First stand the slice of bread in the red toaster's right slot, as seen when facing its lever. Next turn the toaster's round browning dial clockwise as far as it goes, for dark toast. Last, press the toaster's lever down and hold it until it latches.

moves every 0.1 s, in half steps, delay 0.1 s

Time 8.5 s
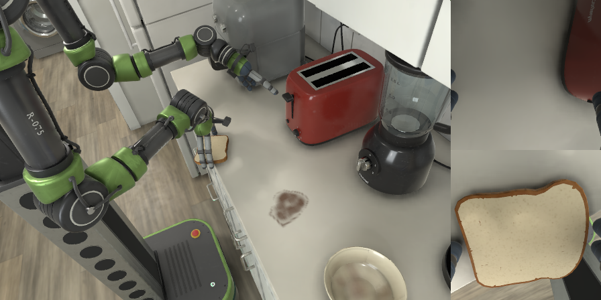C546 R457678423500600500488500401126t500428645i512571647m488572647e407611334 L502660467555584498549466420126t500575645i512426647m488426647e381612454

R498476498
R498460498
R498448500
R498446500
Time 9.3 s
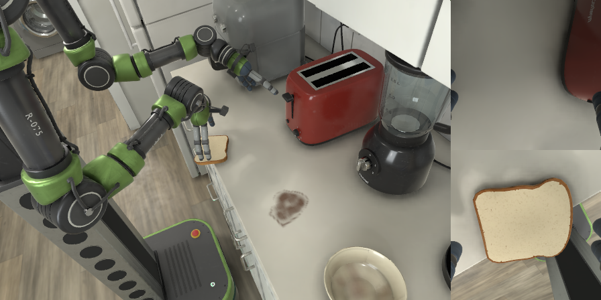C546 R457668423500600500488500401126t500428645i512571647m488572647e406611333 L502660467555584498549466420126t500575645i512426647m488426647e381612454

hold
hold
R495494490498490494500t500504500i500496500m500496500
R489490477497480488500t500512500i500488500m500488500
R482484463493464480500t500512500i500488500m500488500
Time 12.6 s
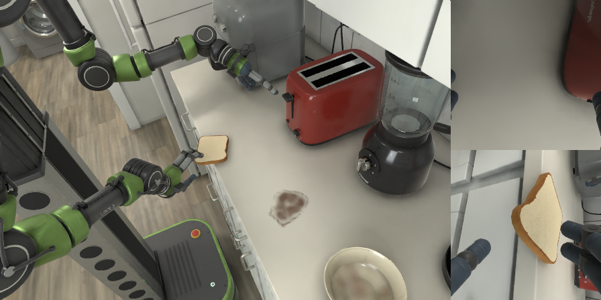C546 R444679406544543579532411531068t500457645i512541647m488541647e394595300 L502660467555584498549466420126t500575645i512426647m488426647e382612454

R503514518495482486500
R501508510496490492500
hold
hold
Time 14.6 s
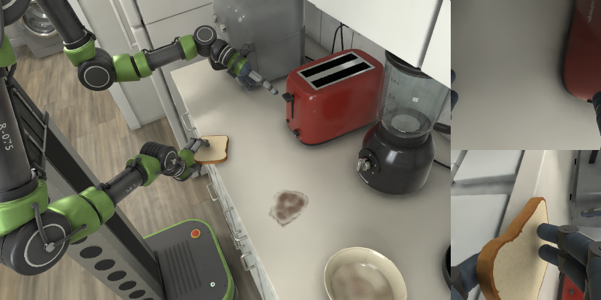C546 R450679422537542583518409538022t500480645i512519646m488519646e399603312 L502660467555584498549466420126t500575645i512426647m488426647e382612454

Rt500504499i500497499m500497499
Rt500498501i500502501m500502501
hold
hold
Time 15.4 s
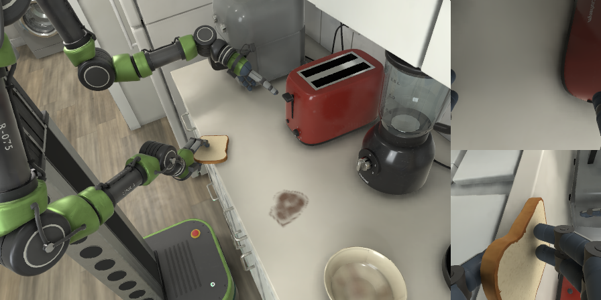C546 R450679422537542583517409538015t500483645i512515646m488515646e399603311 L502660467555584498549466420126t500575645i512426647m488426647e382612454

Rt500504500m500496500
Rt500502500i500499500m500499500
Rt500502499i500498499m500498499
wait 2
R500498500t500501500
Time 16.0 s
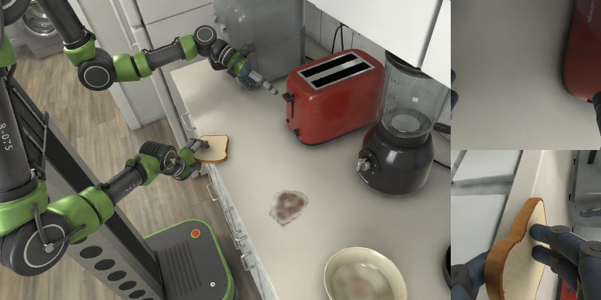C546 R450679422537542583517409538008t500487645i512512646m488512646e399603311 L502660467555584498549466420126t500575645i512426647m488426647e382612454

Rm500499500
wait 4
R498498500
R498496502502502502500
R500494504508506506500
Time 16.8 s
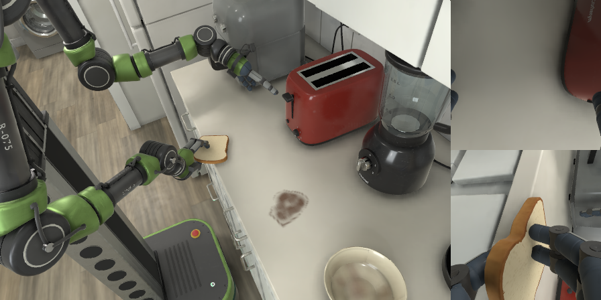C546 R450679422537542583518409538007t500487645i512511646m488511646e399603311 L502660467555584498549466420126t500575645i512426647m488426647e382612454

R502492506513514511500
R504488508521520517500
R503482510527526521500
R505480512529528524500
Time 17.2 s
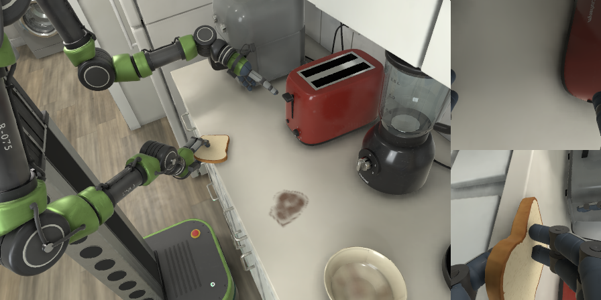C546 R451677423540539583524408532007t500487645i512511646m488511646e399603311 L502660467555584498549466420126t500575645i512426647m488426647e382612454

R507476514531530524500
R509478513531528524500
R509476511531530524500
R511476511531530524500
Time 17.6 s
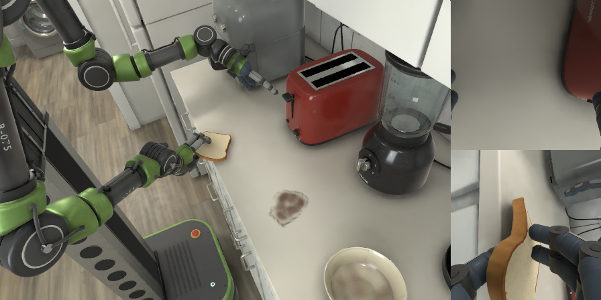C546 R452674425549531582539409512007t500487645i512511646m488511646e399602311 L502660467555584498549466420126t500575645i512426647m488426647e382612454

R512476509531530526500
R512476507531528526500
R514476505531528526500
R516478505531530524500
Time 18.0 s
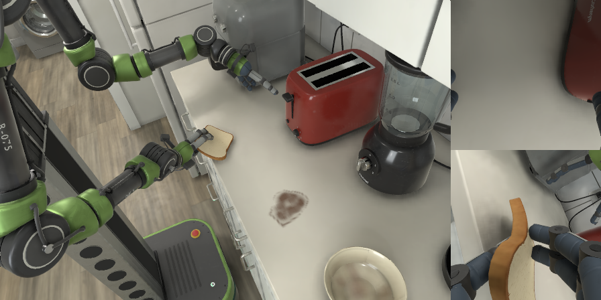C546 R454670426558525578551415490007t500487645i512511646m488511646e399602311 L502660467555584498549466420126t500575645i512426647m488426647e382612454

R516478503531530524500
R518476503531530524500
R518476501531530526500
R520476499531530526500
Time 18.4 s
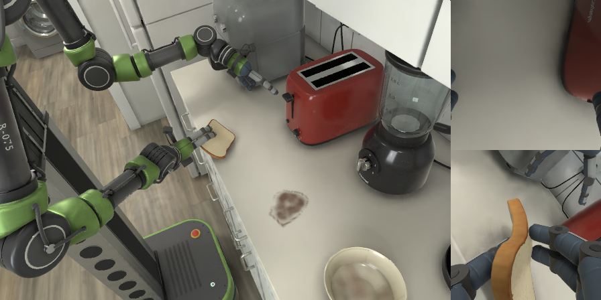C546 R457667426566522572558424470007t500487645i512511646m488511646e400602310 L502660467555584498549466420126t500575645i512426647m488426647e382612454

R520476499531530524500
R520476497531530524500
R522478497531530524500
R522478495533530524500
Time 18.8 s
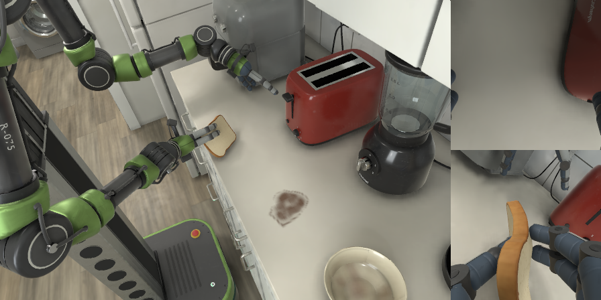C546 R461663426575520563561441447007t500487645i512511646m488511646e401603310 L502660467555584498549466420126t500575645i512426647m488426647e382612454

R524478493531530524500
R524478493531530524500
R522480493529528524500
R518482495525524519500
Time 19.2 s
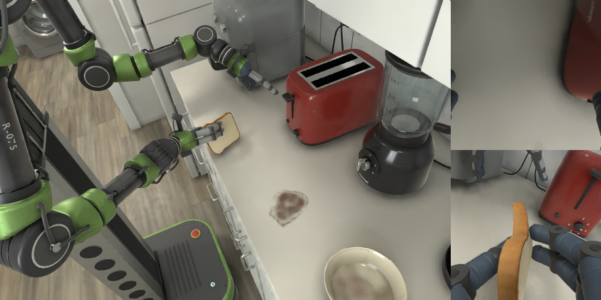C546 R465660425582520554557460428007t500487645i512511646m488511646e402603310 L502660467555584498549466420126t500575645i512426647m488426647e382612454

R514484495523520517500
R514486495519518515500
R516486493521522517500
R523482491525526519500
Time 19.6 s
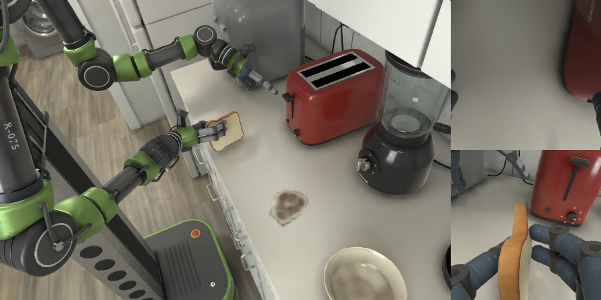C546 R468657424586523547551476418007t500487645i512511646m488511646e403603311 L502660467555584498549466420126t500575645i512426647m488426647e382612454

R527478487527528521500
R533472486527528523500
R535466486521520517500
R531466488
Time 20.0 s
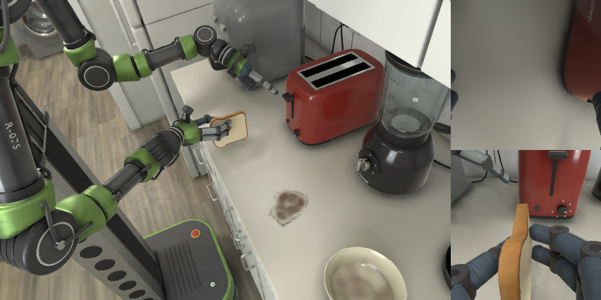C546 R473654422589527538541493409007t500487645i512511646m488511646e403603311 L502660467555584498549466420126t500575645i512426647m488426647e382612454

R521474491
hold
hold
hold
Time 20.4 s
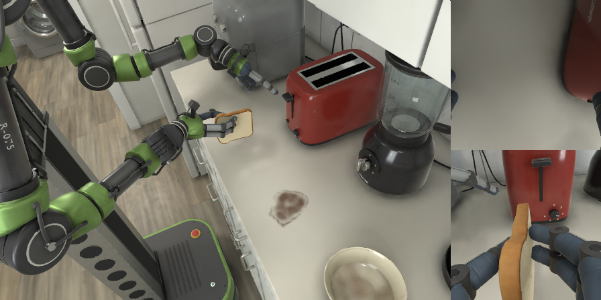C546 R477650421589529535536500407007t500487645i512511646m488511646e400603312 L502660467555584498549466420126t500575645i512426647m488426647e382612454

hold
hold
R498500500500498500500
hold
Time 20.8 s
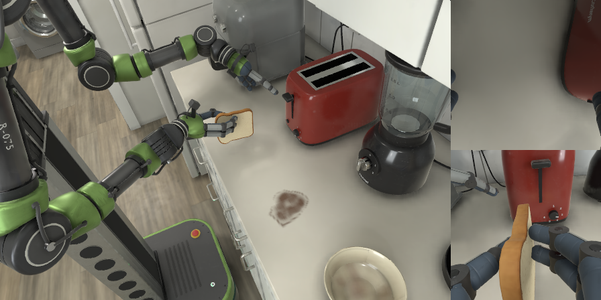C546 R477650421589529535536500407007t500487645i512511646m488511646e399603312 L502660467555584498549466420126t500575645i512426647m488426647e382612454

R506492502500500502500
R516480505
R530460510502498504500
R542440510504496504500
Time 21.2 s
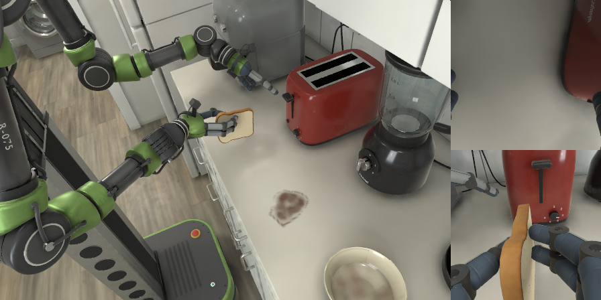C546 R478649421589529535537500407007t500487645i512511646m488511646e399603313 L502660467555584498549466420126t500575645i512426647m488426647e382612454

R552422507504494504500
R556412501
R558406493502494502500
R559404485500494500500
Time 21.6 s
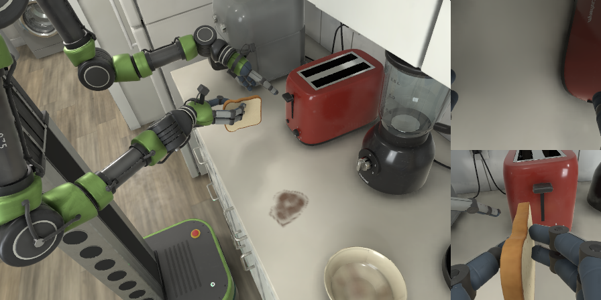C546 R485639422587531538539502408007t500487645i512511646m488511646e393604317 L502660467555584498549466420126t500575645i512426647m488426647e382612454

R559404477500494498500
R558404471500494496500
R558410469498494496500
R558422471498494496500
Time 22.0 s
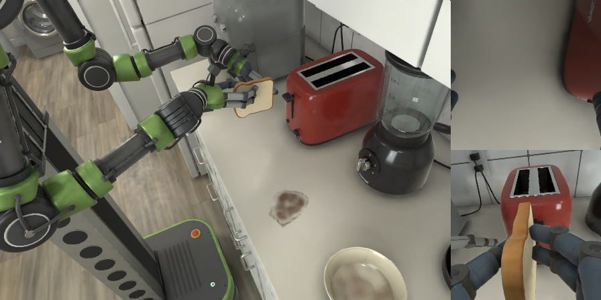C546 R495624420586531541542502409007t500487645i512511646m488511646e389605325 L502660467555584498549466420126t500575645i512426647m488426647e382612454

R553438475
R545456480498496496500
R533474488
R518486493
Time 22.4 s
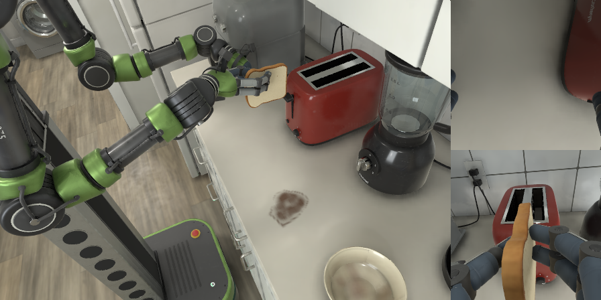C546 R503614416585530543545501411007t500487645i512511646m488511646e389607333 L502660467555584498549466420126t500575645i512426647m488426647e382612454

hold
hold
R498498498500500500500
hold
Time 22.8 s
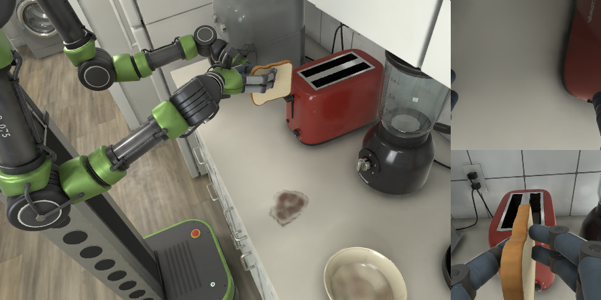C546 R506612415585529543545500411007t500487645i512511646m488511646e391608336 L502660467555584498549466420126t500575645i512426647m488426647e381612454

hold
R498498500
R506496504502500496500
R524490509505500490500
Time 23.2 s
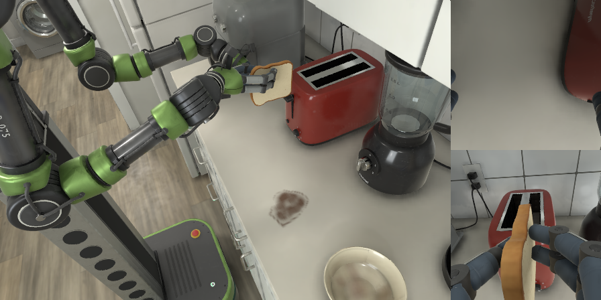C546 R506612415585529543545500411007t500487645i512511646m488511646e391608336 L502660467555584498549466420126t500575645i512426647m488426647e381612454

R545486518507500484500
R569484526509500484500
R586486535507502486500
R600492539
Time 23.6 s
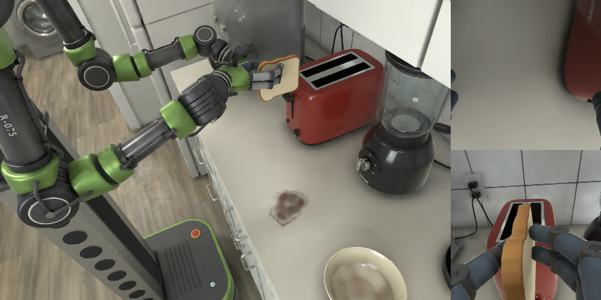C546 R512611417587523544545500411007t500487645i512511646m488511646e395609338 L502660467555584498549466420126t500575645i512426647m488426647e381612454

R608496542
R612496542
R614496542
R614496542
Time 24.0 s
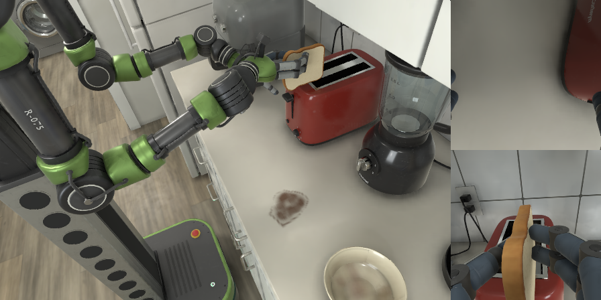C546 R529610424588519544545500410007t500487645i512511646m488511646e410612346 L502660467555584498549466420126t500575645i512426647m488426647e381612454

R606502540
R590508535
R565518523
R537528514
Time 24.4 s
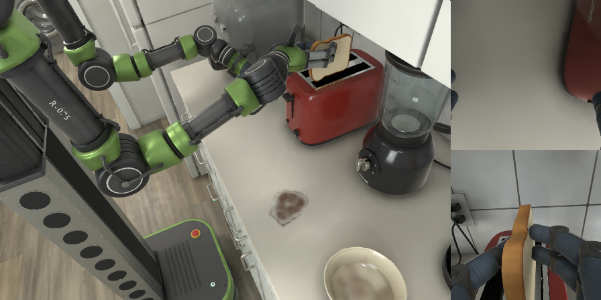C546 R546610430588519544545500411007t500487645i512511646m488511646e427612354 L502660467555584498549466420126t500575645i512426647m488426647e381612454

R518538505
R506548502
R504554500
R504558502
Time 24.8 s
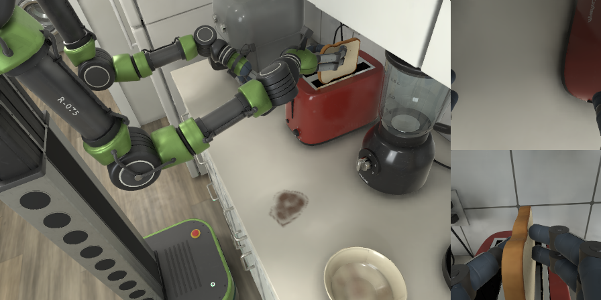C546 R551616432588519544545500410007t500487645i512511646m488511646e431611356 L502660467555584498549466420126t500575645i512426647m488426647e381612454

R504556502
R504552502
R502540500
hold
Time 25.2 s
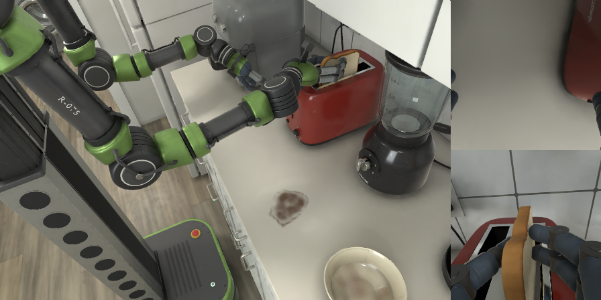C546 R552625433588519544545500410007t500487645i512511646m488511646e432611356 L502660467555584498549466420126t500575645i512426647m488426647e381612454

R498510498
hold
hold
hold
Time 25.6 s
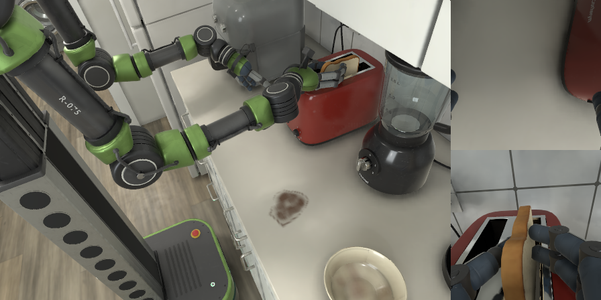C546 R552628433588519544545500410007t500487645i512511646m488511646e433611356 L502660467555584498549466420126t500575645i512426647m488426647e381612454

hold
Rt500496501i500504501m500505501
Rt500487501i500514501m500514501
Rt500481501i500520501m500520501
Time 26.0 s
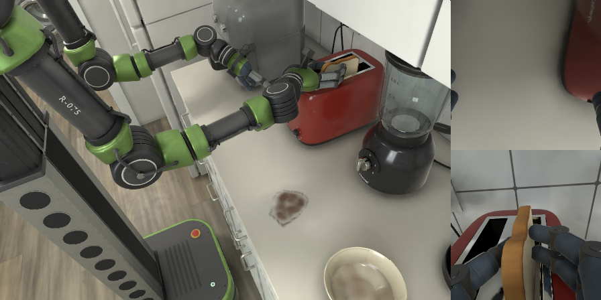C546 R552628433588519544545500410008t500487645i512511646m488512646e433611356 L502660467555584498549466420126t500575645i512426647m488426647e381612454

Rt500484500m500517500
Ri500511500
hold
hold
